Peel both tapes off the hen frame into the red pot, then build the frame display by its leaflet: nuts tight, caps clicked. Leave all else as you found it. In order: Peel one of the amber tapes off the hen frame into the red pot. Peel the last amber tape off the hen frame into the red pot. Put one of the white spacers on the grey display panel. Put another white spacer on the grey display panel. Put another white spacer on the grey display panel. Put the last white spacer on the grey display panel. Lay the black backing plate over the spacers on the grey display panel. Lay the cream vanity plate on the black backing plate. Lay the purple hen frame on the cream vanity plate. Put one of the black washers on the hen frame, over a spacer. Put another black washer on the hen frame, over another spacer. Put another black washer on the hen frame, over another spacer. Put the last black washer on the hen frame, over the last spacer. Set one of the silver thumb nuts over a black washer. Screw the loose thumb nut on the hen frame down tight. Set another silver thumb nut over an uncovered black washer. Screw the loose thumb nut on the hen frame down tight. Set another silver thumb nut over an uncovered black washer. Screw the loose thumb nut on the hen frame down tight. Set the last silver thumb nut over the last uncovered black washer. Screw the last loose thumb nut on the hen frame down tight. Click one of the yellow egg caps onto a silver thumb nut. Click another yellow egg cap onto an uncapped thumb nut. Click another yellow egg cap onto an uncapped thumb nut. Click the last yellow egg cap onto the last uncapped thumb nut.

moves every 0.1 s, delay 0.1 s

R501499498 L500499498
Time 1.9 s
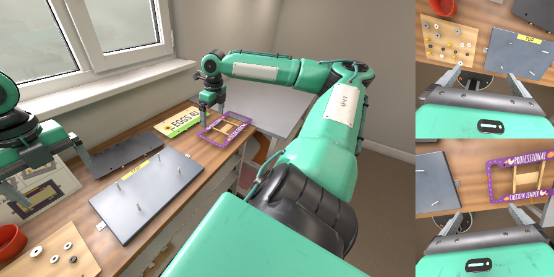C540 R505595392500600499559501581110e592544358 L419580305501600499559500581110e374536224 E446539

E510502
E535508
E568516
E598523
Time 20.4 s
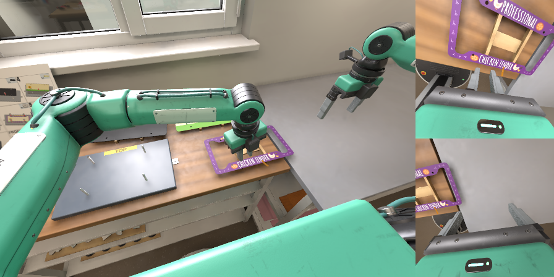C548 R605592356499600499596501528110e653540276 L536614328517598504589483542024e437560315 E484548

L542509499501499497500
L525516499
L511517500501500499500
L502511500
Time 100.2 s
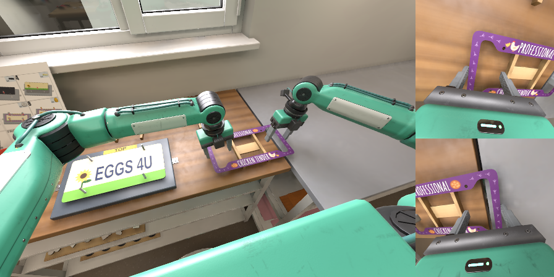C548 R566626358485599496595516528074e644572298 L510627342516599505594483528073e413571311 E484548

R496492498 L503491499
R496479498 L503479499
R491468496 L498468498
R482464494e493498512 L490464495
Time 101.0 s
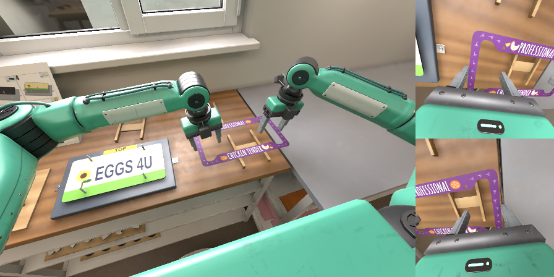C548 R550611355485599496595516528074e637574309 L494612338516599505594484528073e398564307 E484548

R447499486 L455498488e457499478
R448499486 L456498488e459500476
R448499486 L456499488
R447499486 L455499488
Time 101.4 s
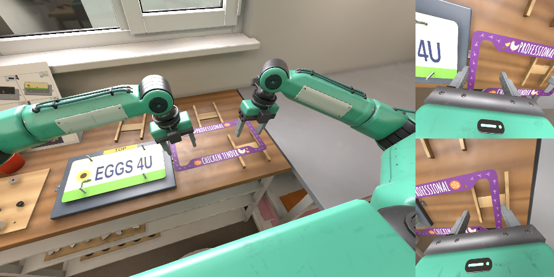C548 R529611350485599496595515528074e623581322 L473612333516599505594484528074e379564296 E484548

R448498486 L456499488
R447499486 L455498488
R447499486e455507525 L456499488
R447499486 L455499488
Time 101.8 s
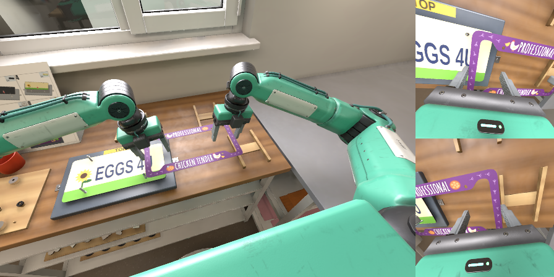C548 R511611345485599496595515528074e610584331 L455612329516599505594484528074e367564285 E484548

R448498486 L456499488
R448499486 L457499488e473498461
R448499486 L457499489e475496460
R448499486 L457499489
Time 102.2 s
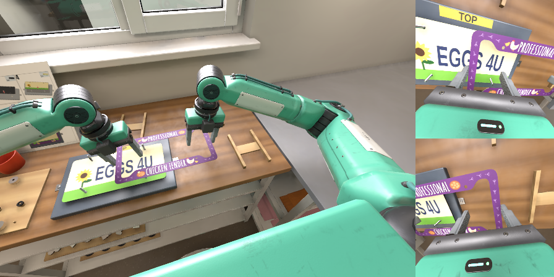C548 R488611340486599496595515528074e585586342 L432612323516599505594484529074e351563263 E484548

R448498486 L456499488
R448499485 L456499488
R449499486 L457499489
R449499486 L457499489
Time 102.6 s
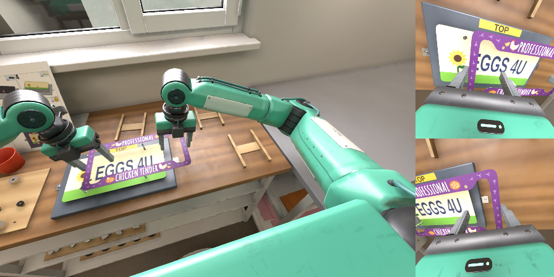C548 R470611336486599496595515528074e569587345 L414612319516599504594484529074e345563249 E484548

R454499488 L463499490
R464500490e468496499 L473501492
R477502493e480499498 L485502496
R487502495 L495503498
